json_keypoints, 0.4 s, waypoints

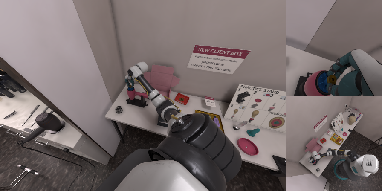R 551 -415 207, 0 0 -100, 99 17 0, 13, tips 14 31 124, 24 59 126, 6 60 125, -10 40 58, -21 39 53. Base. Head -45 47. Camera 48 -63 738, 48 -48 -73, -71 -71 0
{"arm": {"points": [551.6, -415.3, 326.6, 534.8, -417.8, 206.6, 567.7, -412.3, 206.5], "thumb": [13.7, 31.0, 124.4], "index": [24.3, 58.7, 126.4], "middle": [5.8, 60.2, 125.2], "ring": [-9.5, 40.4, 58.4], "little": [-21.0, 39.3, 52.9]}, "base": [0.0, 0.0, 0.000], "head": [-0.788, 0.817]}

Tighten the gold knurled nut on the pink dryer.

{"arm": {"points": [551.8, -415.7, 326.5, 544.4, -408.6, 206.5, 559.3, -422.1, 206.5], "thumb": [17.3, 46.4, 120.1], "index": [21.9, 48.2, 123.1], "middle": [5.6, 52.5, 122.0], "ring": [-10.1, 41.3, 56.8], "little": [-21.0, 40.4, 51.8]}, "base": [-0.1, 0.0, 0.000], "head": [-0.785, 0.814]}
